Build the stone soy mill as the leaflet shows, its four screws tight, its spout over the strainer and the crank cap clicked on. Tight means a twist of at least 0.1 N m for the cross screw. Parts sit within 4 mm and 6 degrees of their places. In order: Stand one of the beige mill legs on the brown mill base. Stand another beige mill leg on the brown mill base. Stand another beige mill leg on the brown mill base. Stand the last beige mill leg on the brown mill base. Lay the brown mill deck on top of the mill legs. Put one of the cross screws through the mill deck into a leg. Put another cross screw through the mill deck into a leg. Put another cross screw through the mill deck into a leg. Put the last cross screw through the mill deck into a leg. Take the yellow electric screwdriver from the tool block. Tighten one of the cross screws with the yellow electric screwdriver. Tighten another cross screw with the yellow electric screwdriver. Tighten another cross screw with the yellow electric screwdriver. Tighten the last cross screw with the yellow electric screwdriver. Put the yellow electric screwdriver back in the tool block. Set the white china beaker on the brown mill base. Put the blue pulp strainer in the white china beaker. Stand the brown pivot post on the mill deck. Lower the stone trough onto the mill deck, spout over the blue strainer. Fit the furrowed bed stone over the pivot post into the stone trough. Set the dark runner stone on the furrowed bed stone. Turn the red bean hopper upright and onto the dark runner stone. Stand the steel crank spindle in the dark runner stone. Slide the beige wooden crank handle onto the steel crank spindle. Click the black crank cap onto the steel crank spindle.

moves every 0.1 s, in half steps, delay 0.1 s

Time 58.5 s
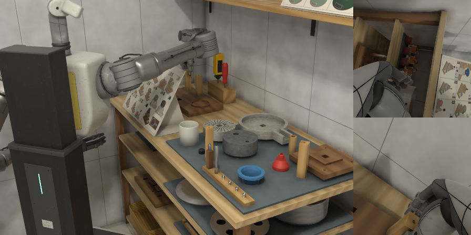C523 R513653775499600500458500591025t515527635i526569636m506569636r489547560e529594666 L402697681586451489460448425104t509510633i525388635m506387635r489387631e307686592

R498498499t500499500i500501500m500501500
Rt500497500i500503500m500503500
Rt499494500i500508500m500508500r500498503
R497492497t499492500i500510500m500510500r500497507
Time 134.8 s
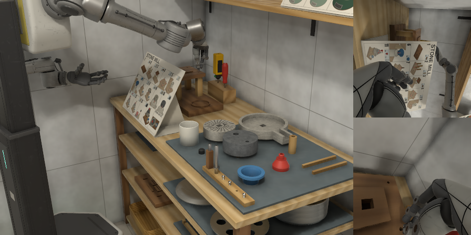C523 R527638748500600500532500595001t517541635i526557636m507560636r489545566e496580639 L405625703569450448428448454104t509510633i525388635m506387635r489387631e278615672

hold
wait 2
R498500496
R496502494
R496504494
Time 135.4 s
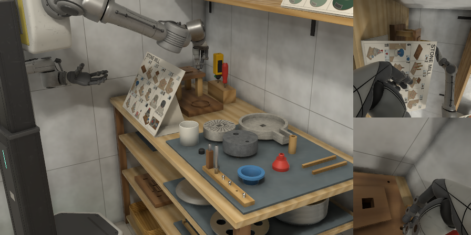C523 R527639747500600500532500595001t517541635i526557636m507560636r489545566e496580638 L405625703569450448428448454104t509510633i525388635m506387635r489387631e278615672

R498504496
R498502498
hold
hold
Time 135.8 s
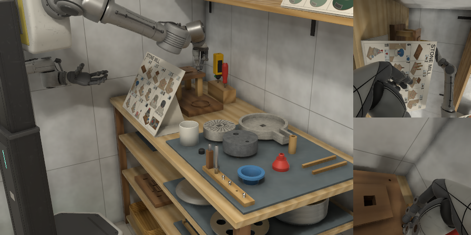C523 R526640746500600500532500595001t517541635i526557636m507560636r489545566e496581638 L405625703569451448428448454104t509510633i525388635m506387635r489387631e278615672

hold
R498500498
R498504498
R498506498
R498504500
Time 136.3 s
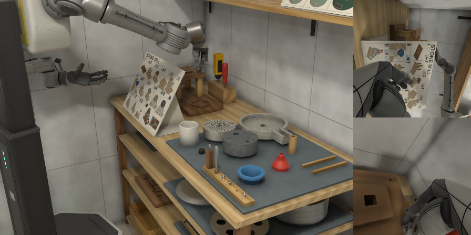C523 R526641746500600500532500595001t517541635i526557636m507560636r489545566e495581638 L405625703569451448428448454104t509510633i525388635m506387635r489387631e278615672

R498502500
hold
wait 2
R496500498
R496504498t502504499i499498499m499497498
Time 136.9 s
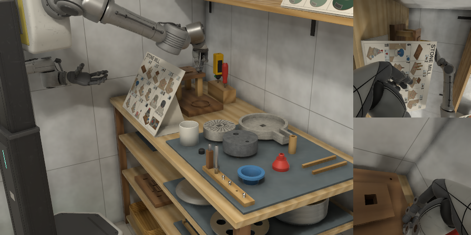C523 R526641747500600500532500595001t517541635i526557636m507560636r489545566e495582638 L405625703569451448428448454104t509510633i525388635m506387635r489387631e278615672

R496506498t501501500i500499500m500499500
R498506500t500499500i500501500m500501500
hold
R498500498t500499500i500501500m500501500
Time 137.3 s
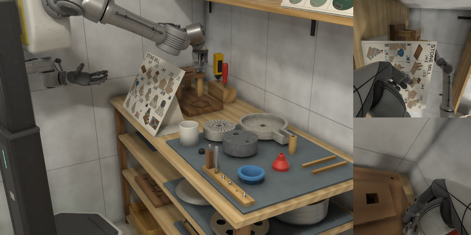C523 R526643747500600500532500595003t517540635i527558636m507560636r489545566e495582638 L405625703570451448428448454104t509510633i525388635m506387635r489387631e278615672

Ri500502500m500501500
Rt500497500i500504500m500503500
Rt499493499i500509499m500507499r500500502
R498494498t499491499i499509499m500508499r500499503
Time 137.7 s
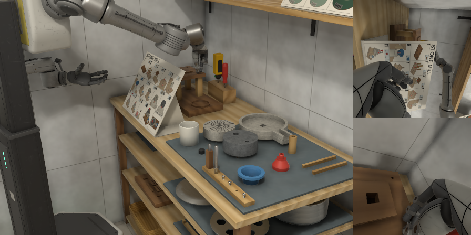C523 R526643747500600500532500595008t516538635i526561636m507563636r489545566e495582638 L405625703569451448428448454104t509510633i525388635m506387635r489387631e278615672

R498472496t499495500i499507500m500505500r500499504
R499452488500502500500i499503500
R502452458500506500500t500501500r500500502
R504462423502512500500r500500501
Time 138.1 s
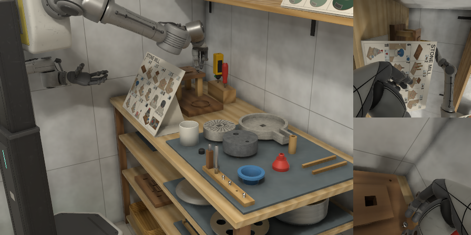C523 R526638746500600500532500595022t515531635i525569635m507569636r489544570e496581636 L405625703569450448428448454104t509510633i525388635m506387635r489387631e278615672

R507474397502516500500
R513482387502518502500
R516490382502518502500
R516494382500518502500e503492391
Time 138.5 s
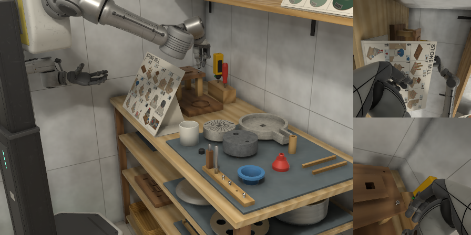C523 R528632724501600502543498590020t516532634i525569635m507569636r489544571e499582610 L405625702569451448428448454104t509510633i525388635m506387635r489387631e278615672

R516494384500518502500
R519494386500520502500
R520496384500520502500
R520496384500520502500
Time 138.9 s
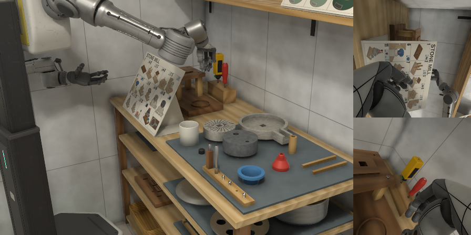C523 R532631700500600503555497583020t516532634i525569635m507569636r489544571e497579588 L405625702569451448428448454104t509510633i525388635m506387635r489387631e278615672

R522496384500522500500
R523498386500522500500
R521500386500522502500
R521500386500522502500e473458418
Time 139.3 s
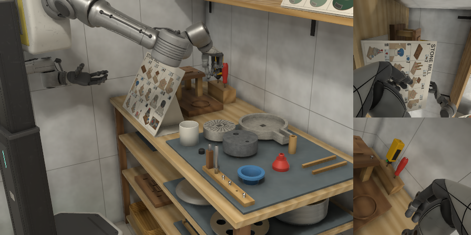C523 R538630675501600504568497574020t516532634i525569635m507569636r489544571e492574568 L405625702569451448428448454104t509510633i525388635m506387635r489387631e278615672

R521500388500522500500
R521500388500522500500
R521500386500522502500
R521500386498522502500
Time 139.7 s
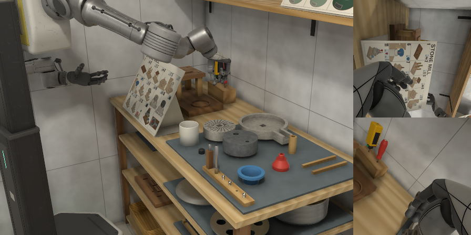C523 R542631655501600505577497563020t516532634i525569635m507569636r489544571e487567556 L406625702569451448428448454104t509510633i525388635m506387635r489387631e278615672

R521502386498522500500
R519502388498524500500
R517504386500524500500
R517504386500524500500
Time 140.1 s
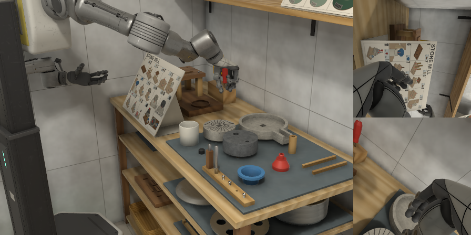C523 R547631630500600504587498550020t516532634i525569635m507569636r489544571e479557543 L406625702569451448428448454104t509510633i525388635m506387635r489387631e278615673

R517506386498524502500
R515508386498524502500
R513510387498524500500
R510512385498524500500e474468476
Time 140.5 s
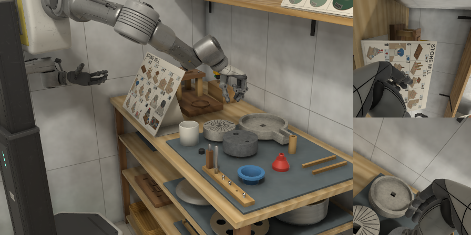C523 R551633603500600505595499532020t516532634i525569635m507569636r489544571e470547533 L405625702569451448428448454104t509510633i525388635m506387635r489387631e278615673

R508514385498524500500
R507514387498526500500
R505516387498526500500
R503518387498526500500
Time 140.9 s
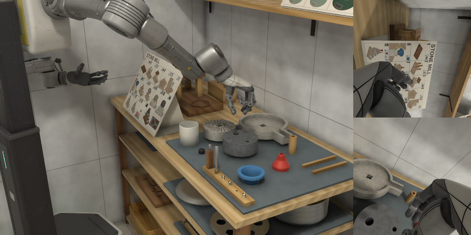C523 R553637579500600504599499514020t516533634i525569635m507569636r489544571e464543529 L405625702569451448428448454104t509510633i525388635m506387635r489387631e278615673

R501522386498524500500
R497524388498524500500
R495526388496524500500
R493530390496526500500
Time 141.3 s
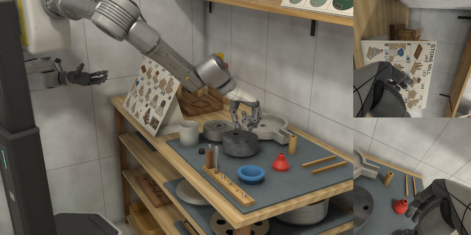C523 R553641558500600504600500499020t516533634i525569635m507569636r489544571e459544526 L405625702569451448428448454104t509510633i525388635m506387635r489387631e278615673

R489534393496524500500
R485540395496524500500e479532492
R483546397498524500500e484540495
R482550403498522498500e482548498
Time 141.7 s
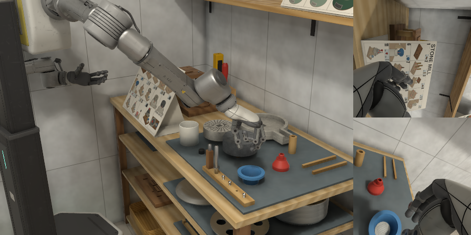C523 R552648535500600502598501481020t516532634i525569635m507569636r489544571e455549523 L405625702569451448428448454104t509510633i525388635m506387635r489387631e278615673

R481558413496518498500e482560501
R480564429496516500500e482572505
R486558457498510500500e491566511
R493548483e499552514
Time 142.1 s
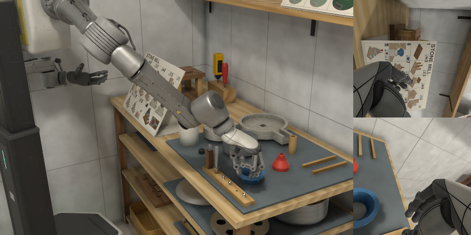C523 R548661516500600501595500468020t516532634i525569635m507569636r489544571e451560523 L405625702570451448428448454104t509510633i525388635m506387635r489387631e278615673

R498526498498502498500
R498510502
hold
hold
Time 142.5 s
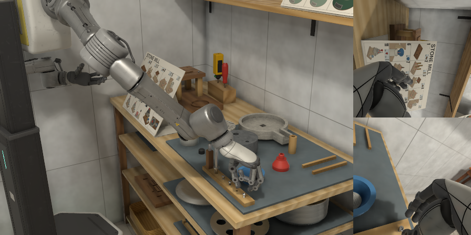C523 R547668513500600500594500465020t516532634i525569635m507569636r489544571e450567525 L405625702570451448428448454104t509510633i525388635m506387635r489387631e278615673

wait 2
R498496504
hold
R498496502
hold
